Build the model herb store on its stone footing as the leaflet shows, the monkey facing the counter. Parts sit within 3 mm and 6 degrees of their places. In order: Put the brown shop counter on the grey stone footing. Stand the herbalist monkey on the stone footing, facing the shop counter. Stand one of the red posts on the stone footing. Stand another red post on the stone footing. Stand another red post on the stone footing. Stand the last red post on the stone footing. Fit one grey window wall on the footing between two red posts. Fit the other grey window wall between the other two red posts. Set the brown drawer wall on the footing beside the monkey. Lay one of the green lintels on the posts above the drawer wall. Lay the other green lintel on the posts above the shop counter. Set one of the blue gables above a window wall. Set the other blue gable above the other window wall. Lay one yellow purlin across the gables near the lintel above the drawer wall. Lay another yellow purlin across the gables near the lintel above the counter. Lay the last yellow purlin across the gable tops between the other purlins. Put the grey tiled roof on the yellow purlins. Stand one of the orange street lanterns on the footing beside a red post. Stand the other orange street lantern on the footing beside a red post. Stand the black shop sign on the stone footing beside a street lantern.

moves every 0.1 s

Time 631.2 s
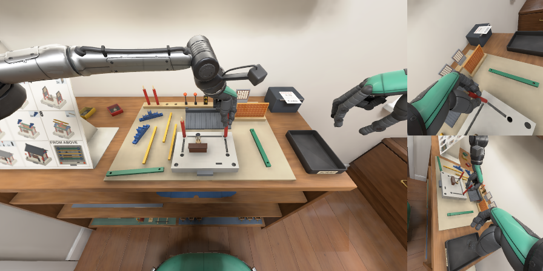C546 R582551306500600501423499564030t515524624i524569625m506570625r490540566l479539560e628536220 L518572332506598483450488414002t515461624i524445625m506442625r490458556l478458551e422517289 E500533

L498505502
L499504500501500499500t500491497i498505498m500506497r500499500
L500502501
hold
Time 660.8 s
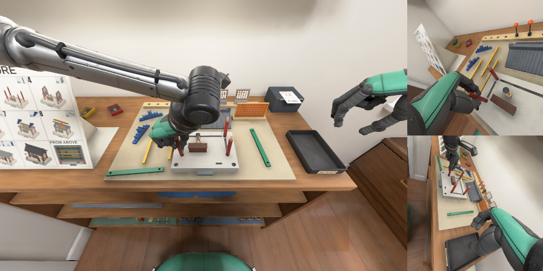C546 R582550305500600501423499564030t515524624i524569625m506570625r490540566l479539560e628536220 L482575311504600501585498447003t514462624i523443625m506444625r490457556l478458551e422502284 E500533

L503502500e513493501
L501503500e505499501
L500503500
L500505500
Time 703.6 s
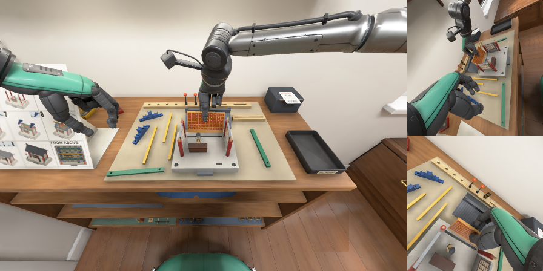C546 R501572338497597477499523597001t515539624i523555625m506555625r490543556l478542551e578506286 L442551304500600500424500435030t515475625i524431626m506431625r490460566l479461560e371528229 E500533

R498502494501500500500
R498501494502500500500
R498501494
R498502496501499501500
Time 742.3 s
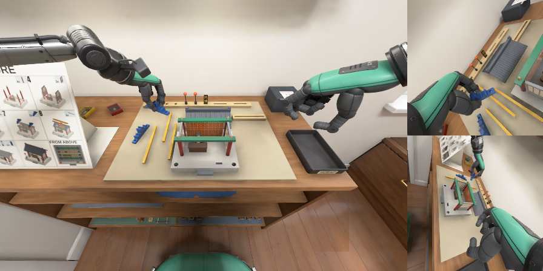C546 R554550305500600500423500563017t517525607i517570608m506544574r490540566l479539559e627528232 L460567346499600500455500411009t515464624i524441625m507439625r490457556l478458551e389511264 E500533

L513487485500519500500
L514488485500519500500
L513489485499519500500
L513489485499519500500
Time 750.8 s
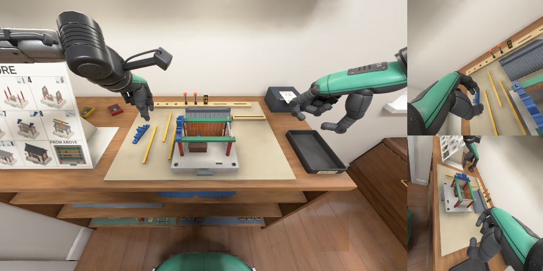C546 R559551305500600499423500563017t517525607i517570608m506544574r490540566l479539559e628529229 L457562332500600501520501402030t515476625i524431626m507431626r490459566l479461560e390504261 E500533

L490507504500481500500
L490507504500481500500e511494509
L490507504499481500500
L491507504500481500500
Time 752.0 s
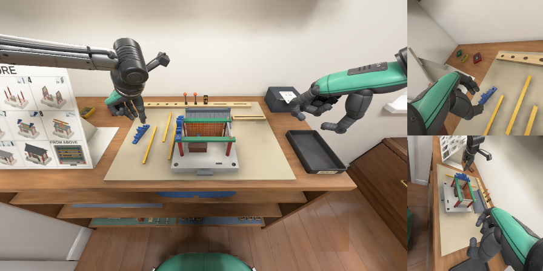C546 R559551305500600499423500563017t517525607i517570608m506544574r490540566l479539559e628529229 L444573338500600501587500451030t515476625i524431626m507431626r490459566l479461560e401503273 E500533

L490510504500481500500
L491511504500484500500
L493512503500487500500
L495514502500492500500e505503505
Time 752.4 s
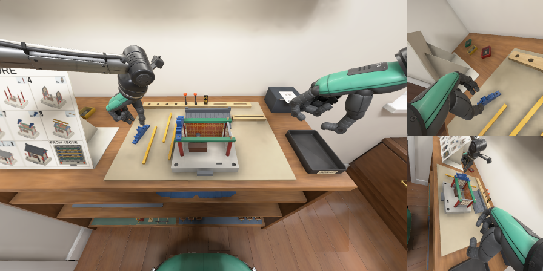C546 R559551305500600499423500563017t517525607i517570608m506544574r490540566l479539559e628529229 L440578339500600501596500473030t515476625i524431626m507431626r490459566l479461560e404506276 E500533

L498514501
L500508500
L500503499
hold
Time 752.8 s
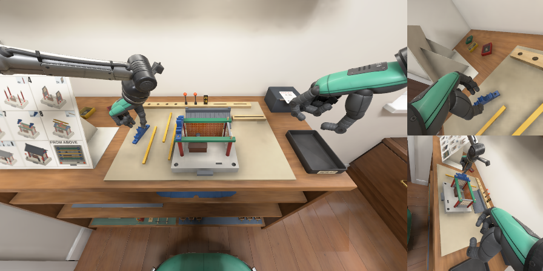C546 R559551305500600499423500563017t517525607i517570608m506544574r490540566l479539559e628529229 L440582340500600501597500476030t515476625i524431626m507431626r490459566l479461560e405507277 E500533

hold
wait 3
L500506501499500500500
L500513502
L500516501499500501500
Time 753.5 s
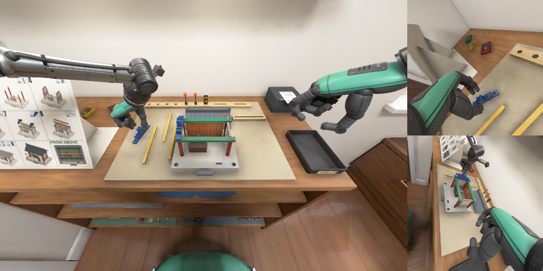C546 R559551305500600499423500563017t517525607i517570608m506544574r490540566l479539559e628529229 L440584340500600500597500476030t515476625i524431626m507431626r490459566l479461560e406508278 E500533

L500515501
L500513500
L500510500
L501506499
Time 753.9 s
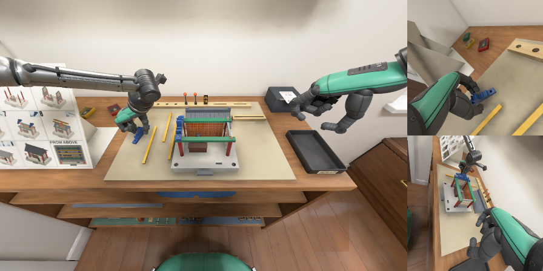C546 R559551305500600499423500563017t517525607i517570608m506544574r490540566l479539559e628529229 L440590340499600499597500476030t515476625i524431626m507431626r490459566l479461560e406511280 E500533

hold
L500500500
Lt500496500i500504500m500504500
Lt500494500i500506500m500506500
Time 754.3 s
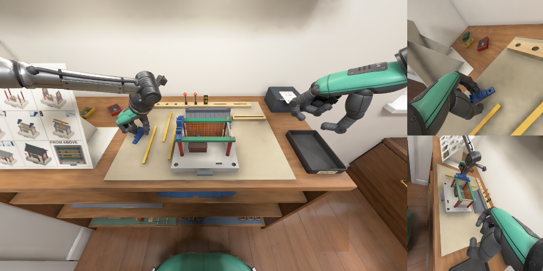C546 R559551305500600499423500563017t517525607i517570608m506544574r490540566l479539559e628529229 L440591340500600499597500476026t515474625i524433626m507433626r490459566l479461560e407511280 E500533

Lt500494500i500506500m500506500
Lt500495500i500506500m500506500
Lt500495500i500506500m500506500
Lt500495500i500507500m500506500
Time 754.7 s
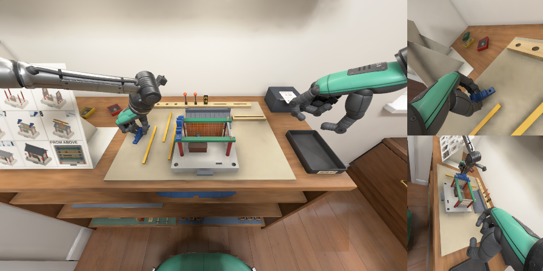C546 R559551305500600499423500563017t517525607i517570608m506544574r490540566l479539559e628529229 L440591340500600499597500476012t515468625i524440626m507440626r490459566l479461560e406511280 E500533

Lt500495500i500507500m500506500
Lt500496499i500503499m499502499
Lt501490496i499504497m499504497r500500499l500500498
Lt501484494i498506497m499506496r500500497l500500497
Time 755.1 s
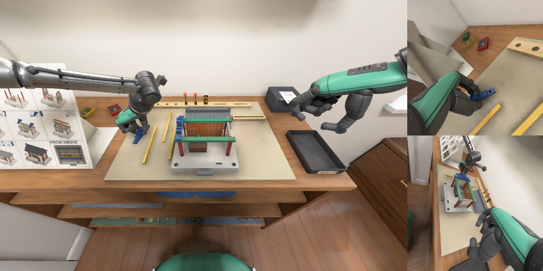C546 R559551305500600499423500563017t517525607i517570608m506544574r490540566l479539559e628529229 L440591340500600499597500476010t515467625i524442625m506442626r490459565l479461559e406511280 E500533

Lt501484494l501500497
Lt501485495i499507497r500500497l501499497
Li499508497m500507497r500500497
Lt501486496l500500498
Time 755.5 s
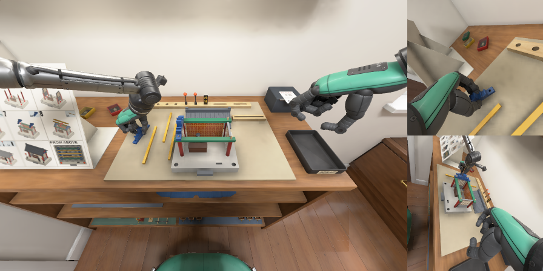C546 R559551305500600499423500563017t517525607i517570608m506544574r490540566l479539559e628529229 L440591340500600499597500476009t515466624i524442625m506442625r490459561l479460555e406511280 E500533

Lr500500497l500500498
L500498500
L500491500r500499497l500499498
L501483499500501500500
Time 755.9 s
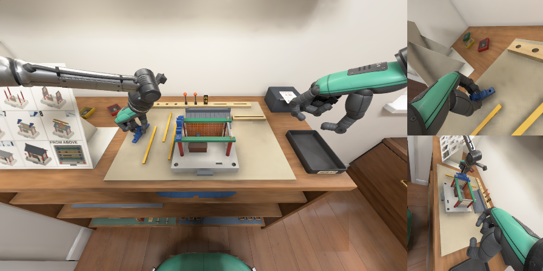C546 R559551305500600499423500563017t517525607i517570608m506544574r490540566l479539559e628529229 L440588340499600499597500475009t515466624i524442625m507442625r490459558l479460553e406511280 E500533

L506476498500507500500e497487493
L510472497500512500500r499499499l500499499e495484490
L513472496500516500500e496484490
L515477496500519500500
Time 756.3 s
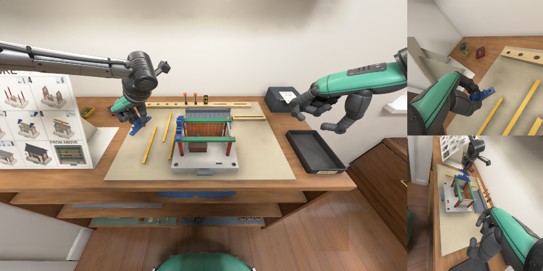C546 R559551305500600499423500563017t517525607i517570608m506544574r490540566l479539559e628529229 L444578339499600499591500458009t515466624i524442625m507442625r490458557l478459551e405505277 E500533

L517478496500520500500r500499499
L518481496500520500500
L518482496500519500500
L517483495500519500500
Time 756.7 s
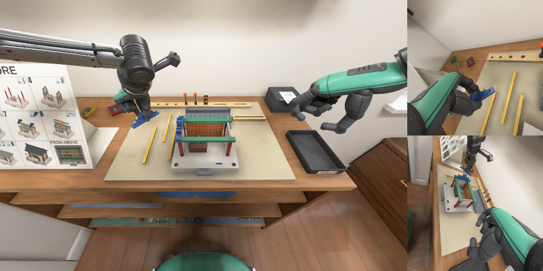C546 R559551305500600499423500563017t517525607i517570608m506544574r490540566l479539559e628529229 L452570337499600500575500434009t515466624i524442625m507442625r490457556l478459551e403502273 E500533

L518484495500520500500
L518485495500520500500
L518485496500519500500e496494493
L518486495500519500500e498494494
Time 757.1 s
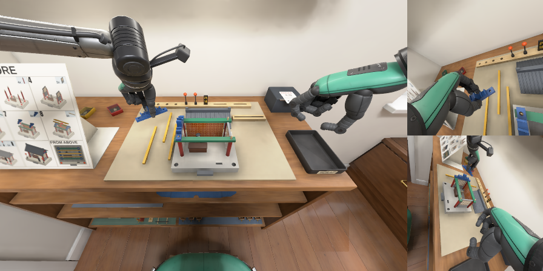C546 R559551305500600499423500563017t517525607i517570608m506544574r490540566l479539559e628529229 L459563335499600500553501415009t515466624i524442625m507442625r490457556l478459551e401500270 E500533

L519486495500519500500e496496494
L518487495500520499500e496499495
L518488496500520499500e496499495
L518488496500519500500
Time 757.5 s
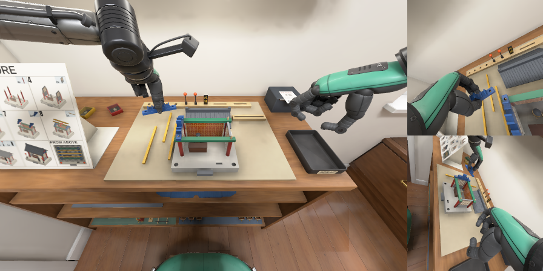C546 R559550305500600499423500563017t517525607i517570608m506544574r490540566l479539559e628529229 L467558333499600500526500403009t515466624i524442625m507442625r490457556l478459551e399498268 E500533

L518489495500519500500
L519489495500520500500
L519490495500520500500
L518490495500519500500
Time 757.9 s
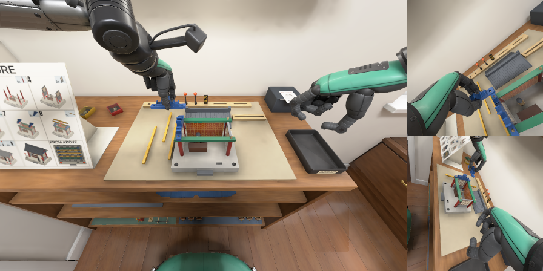C546 R559550305500600499423500563017t517525607i517570608m506544574r490540566l479539559e628529229 L475553331499600500497500400009t515466624i524442625m507442625r490457556l478459551e398499267 E500533

L518490495500519499500
L519490495500520499500e500500500
L519491496500520500500e501499501
L519491495500519500500e503500503
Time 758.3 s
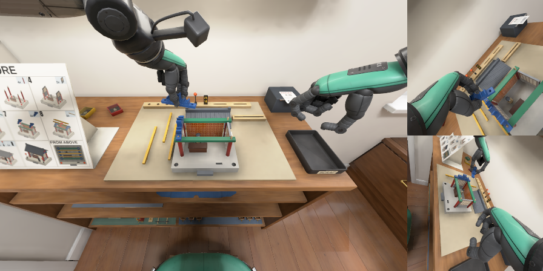C546 R559551305500600499423500563017t517525607i517570608m506544574r490540566l479539559e628529229 L483550330499600501469500405009t515466624i524442625m507442625r490457556l478459551e399499268 E500533

L519493495499519500500e503503505
L519493495500520500500e504504506
L518494496500520500500e504504506
L518494495500519499500e504504506
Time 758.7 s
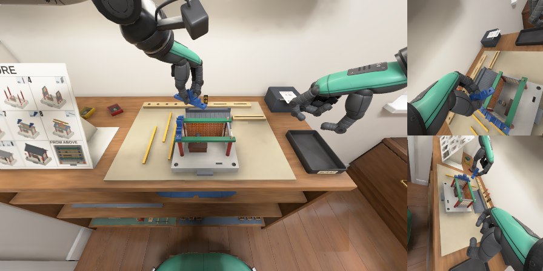C546 R559551305500600499423500563017t517525607i517570608m506544574r490540566l479539559e628529229 L491547328499600500443500418009t515466624i524442625m507442625r490457556l478459551e400500270 E500533

L519495495500519499500e506503507
L519494495500520500500e507505509
L519496495500520500500e509507511
L519497496500519500500e510506511
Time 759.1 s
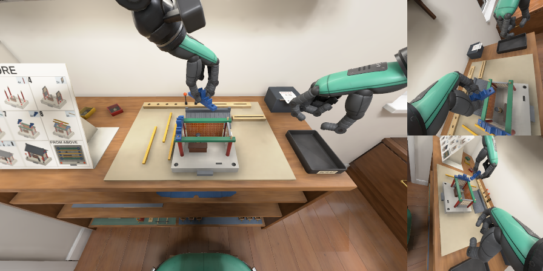C546 R559551305500600499423500563017t517525607i517570608m506544574r490540566l479539559e628529229 L500545326499600501422500438009t515466624i524442625m507442625r490457556l478459551e403502274 E500533

L519498496500519500500
L518498495500520500500
L518500495500520500500
L518501495500519499500
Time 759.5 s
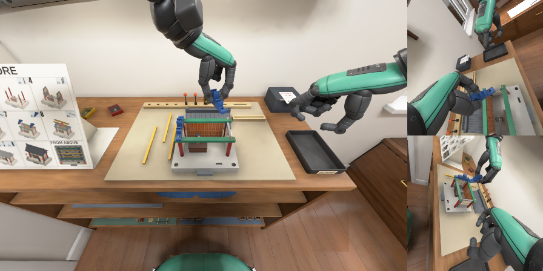C546 R559551305500600499423500563017t517525607i517570608m506544574r490540566l479539559e628529229 L508545324499600501407500463009t515466624i524442625m507442625r490457556l478459551e409506279 E500533

L518504495500519499500
L518506496500520500500
L518511496500520500500e519510513
L517516496500518500500t502485495
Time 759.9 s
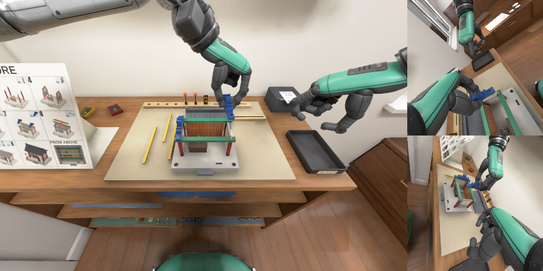C546 R559550305500600499423500563017t517525607i517570608m506544574r490540566l479539559e628528229 L515548322500600501400500491009t515466624i524442625m507442625r490457556l478459551e416510285 E500533

L513524497500512500500
L508527498500506500500
L503525499
L501518499
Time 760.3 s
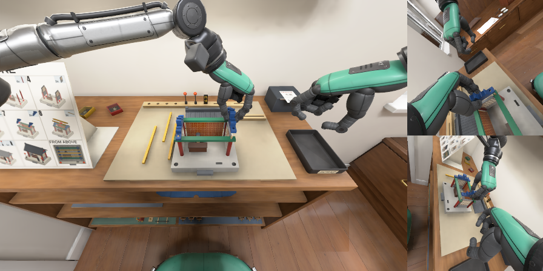C546 R559550305500600499423500563017t517525607i517570608m506544574r490540566l479539559e628529229 L518558321500600500400500499009t516466624i524442625m507442625r490457556l478459551e419516288 E500533

L500509499
hold
hold
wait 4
L500501500501500500500
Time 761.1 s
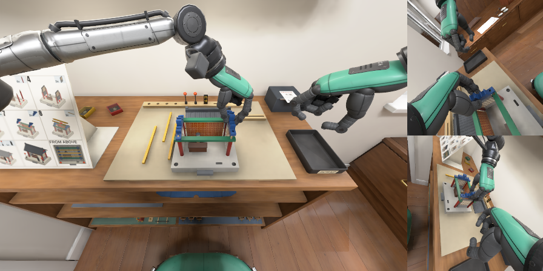C546 R559550305500600499423500563017t517525607i517570608m506544574r490540566l479539559e628529229 L518560321500600501400500499009t516466624i524442625m507442625r490457556l478459551e418517288 E500533

L500503500502501500500
L500505500503501499500
L500505500
L500505500
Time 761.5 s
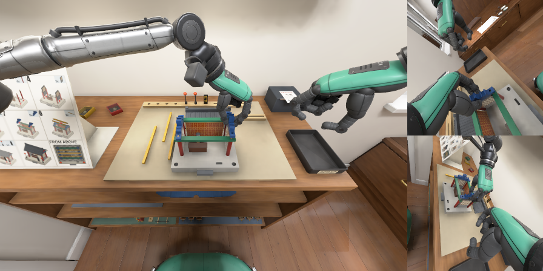C546 R559550305500600499423500563017t517525607i517570608m506544574r490540566l479539559e628529229 L519562321501600504400501500009t516466624i524442625m507442625r490457556l478459551e418518288 E500533

L500505500
L500505500e499498499
L500505500
L500504500
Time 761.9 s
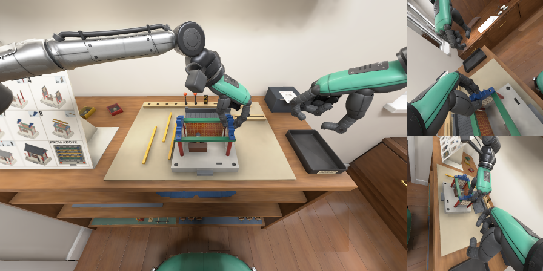C546 R559550305500600499423500563017t517525607i517570608m506544574r490540566l479539559e628529229 L518564321501600504400501500009t516466624i524442625m507442625r490457556l478459551e418518288 E500533

hold
hold
hold
Lt501491497i499505498m500504498
Lt500498500i500501500m500501500
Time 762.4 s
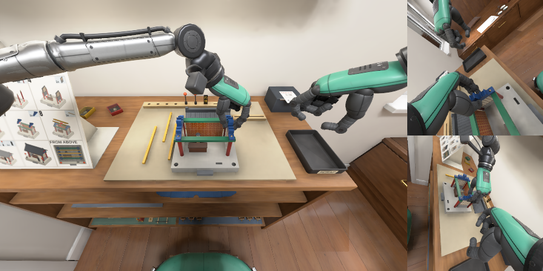C546 R559550305500600499423500563017t517525607i517570608m506544574r490540566l479539559e628529229 L518565321501600504400501500010t515466624i524442625m507441626r490457556l478459551e418518288 E500533

Lt500501500i500499500m500499500
Lt500501500i500498500m500498500
Lt500502500i500498500m500498500
Lt500502500i500497500m500497500
Lt500506500i500493500m500493500r500501502l500501502
Lr500503503l501503503
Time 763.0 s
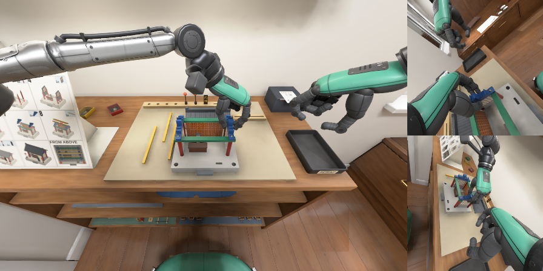C546 R559550305500600499423500563017t517525607i517570608m506544574r490540566l479539559e628529229 L518565321501600504400501500019t515470625i524437626m507437626r490458557l478459552e418518288 E500533

Lr500502506l500502505
Lt500501500r500501504
Ll500500502
Lr500500502l501500502
Lr500500502
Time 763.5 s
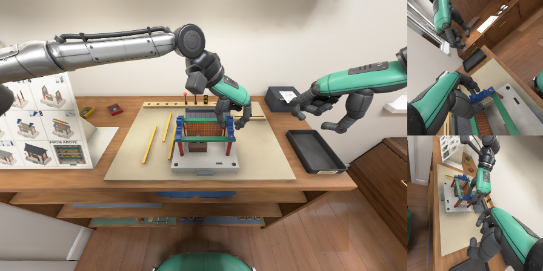C546 R559550305500600499423500563017t517525607i517570608m506544574r490540566l479539559e628529229 L518565321501600504400501500026t515474625i524433626m507432626r490460563l479461557e418518288 E500533

Lr500500502l501500502
Lr500500502l500500502
Lr500500502
hold
L500497499
L500488499
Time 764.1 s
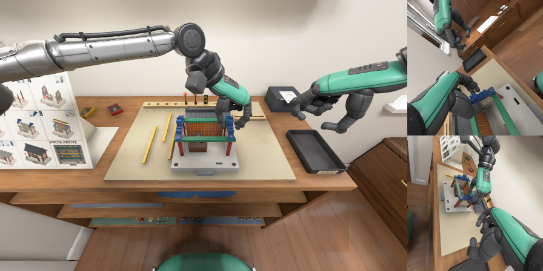C546 R559550305500600499423500563017t517525607i517570608m506544574r490540566l479539559e628529229 L518564321501600504400501500026t515474625i524433626m507432626r490460566l478461560e418518288 E500533

L499478500
L497469500
L490467500t500498500i500501500m499502500
L475468502t500493498i499503499m499504498l501500499e486489491
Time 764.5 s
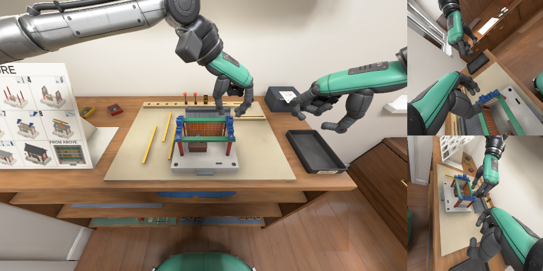C546 R559550305500600499423500563017t517525607i517570608m506544574r490540566l479539559e628529229 L515551321501600504400501500024t515473625i524433625m506433626r490460566l478461560e417515287 E500533

L460476504499499501500t500498500i500501500m500501500l501500500e475493486
L451487504t500495499i499503499m500503499l500500499e469501484
L449498504t501492498i499504499m500504499r500500497l500500498e467509483
L449505505498500500500t500501500i500499500m500501500r500500501l500500501e469510482
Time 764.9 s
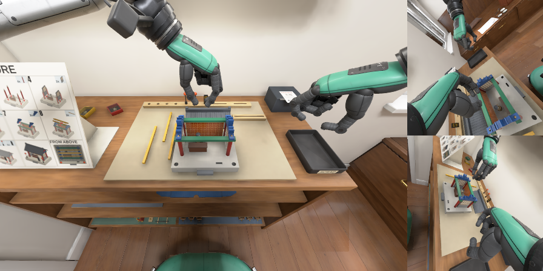C546 R559550305500600499423500563017t517525607i517570608m506544574r490540566l479539559e628529229 L495547323501600503400501499013t516465623i523437624m506438624r490460564l479461558e405514280 E500533

L450509504i501499501r500500501l500500501
L450515504499500501500m500498501
L451520503499500501500
L454523504499500501500
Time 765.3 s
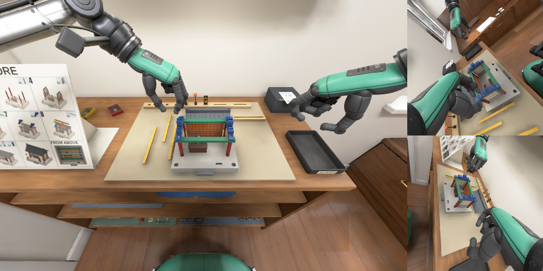C546 R559551305500600499423500563017t517525607i517570608m506544574r490540566l479539559e628529229 L474554325500600501400501499020t515470624i524435625m506436625r490460566l478461559e392521272 E500533

L456527504e481511481
L459531504499500501500
L463535503
L469540503499500501500
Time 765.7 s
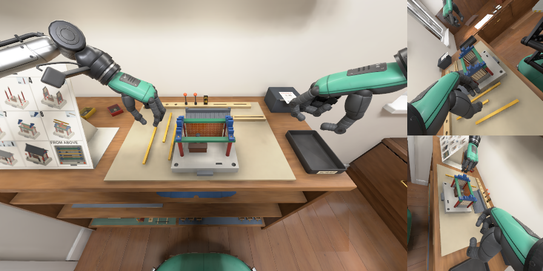C546 R559551305500600499423500563017t517525607i517570608m506544574r490540566l479539559e628529229 L458568327500600500400500499020t515470624i524435625m506436625r490460566l478461559e385527264 E500533

L477541502
L486539502
L493532501e498507497
L497523500
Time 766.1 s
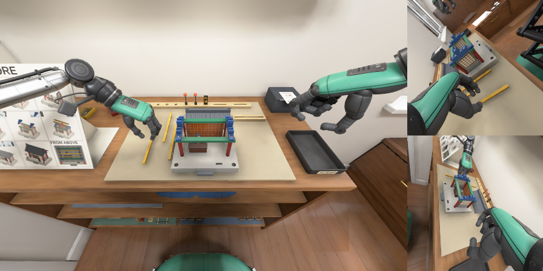C546 R559551305500600499423500563017t517525607i517570608m506544574r490540566l479539559e628529229 L452584327499600500400499499020t515470624i524435625m506436625r490460566l478461559e383532261 E500533

L500514499
L500507499
hold
hold
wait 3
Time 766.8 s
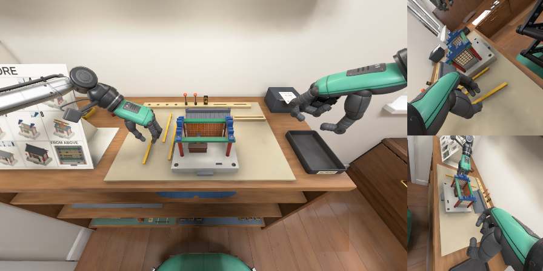C546 R559551305500600499423500563017t517525607i517570608m506544574r490540566l479539559e628529229 L452586327499600500400499499020t515470624i524435625m506436625r490460566l478461559e383533261 E500533

hold
L501505501
L501511501499500499500
L501513500
L500511500
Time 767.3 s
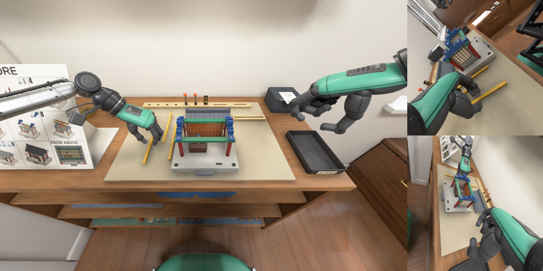C546 R559551305500600499423500563017t517525607i517570608m506544574r490540566l479539559e628529229 L452590327500600499400500499020t515470624i524435625m506436625r490460566l478461559e383534261 E500533

L500506500
hold
hold
Lt500498500i500503500m500503500
Lt500496500i500505500m500505500
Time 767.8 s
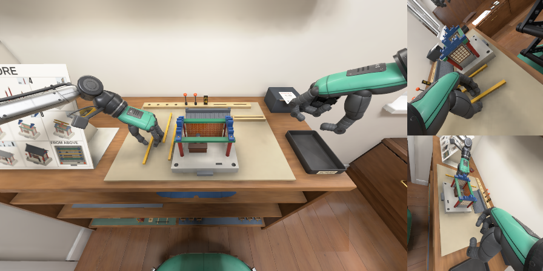C546 R559551305500600499423500563017t517525607i517570608m506544574r490540566l479539559e628529229 L452592327500600499400500499019t515470624i524436626m506436625r490460566l478461559e383535261 E500533

Li500506500m500505500
Lt500497500i500506500m500505500
Lt500497500i500506500m500505500
Lt500497501i500506500m500505500
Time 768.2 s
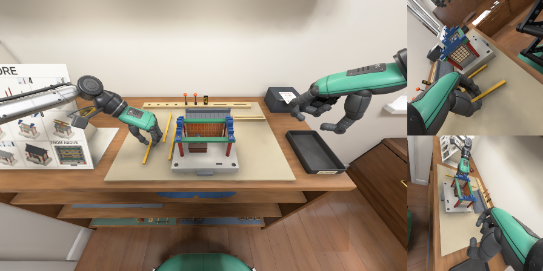C546 R559551305500600499423500563017t517525607i517570608m506544574r490540566l479539559e628529229 L452592327500600499400500499007t515466624i524443626m506443625r490460566l478461559e383535261 E500533

Lt500497501i499506500m500505500
Lt500499499i499502499m500501499
Lt500494497i499503498m500502498r500500499l501500499
Lt501489496i499504498m500503498r500500497l501500497
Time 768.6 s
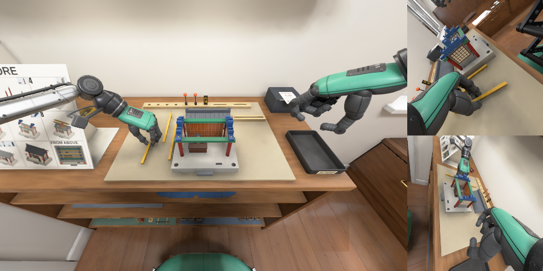C546 R559551305500600499423500563017t517525607i517570608m506544574r490540566l479539559e628529229 L452592327500600499400500499005t515466624i524446626m506445625r490460566l479461559e383535261 E500533

Lm500504498
Li499505498r500500497l501500497
Lm499505498r500500497l501499497
Lr500500497
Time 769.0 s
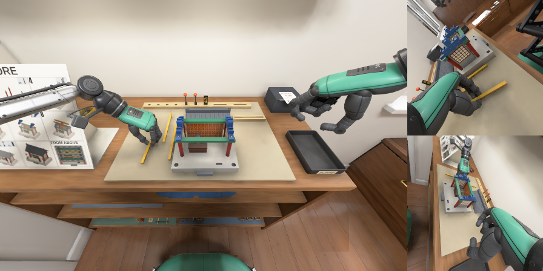C546 R559551305500600499423500563017t517525607i517570608m506544574r490540566l479539559e628529229 L452592327500600499400500499004t515464624i524446625m506445625r490460562l479461555e383535261 E500533

hold
L500498500r500499497l500500498
L500491500
L501482500501499500500
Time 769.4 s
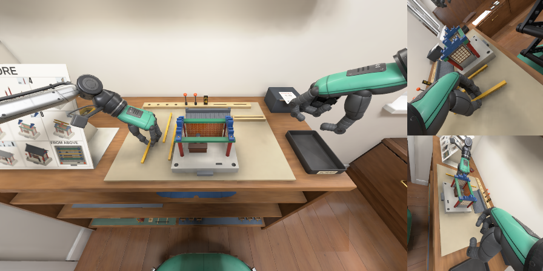C546 R559551305500600499423500563017t517525607i517570608m506544574r490540566l479539559e628529229 L452590327500600499400500499004t515465624i524446625m506445625r491459558l479460553e383534261 E500533

L504469500501495500500r499499498l500499499
L508459500500491501500e499484499
L514456500499486502500
L519459500499483502500r500499499l500499499
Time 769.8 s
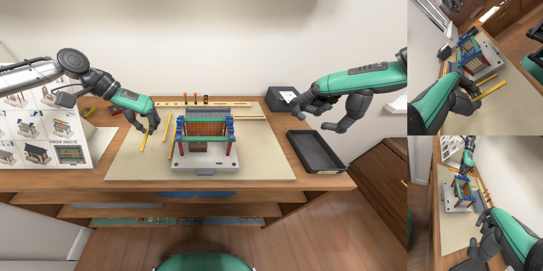C546 R559550305500600499423500563017t517525607i517570608m506544574r490540566l479539559e628529229 L456575327499600499401499486004t515465624i524446625m506445625r490459557l479459552e383528260 E500533

L521464500499481502500
L520470500499480503500
L521474500499480502500
L522477500499480502500
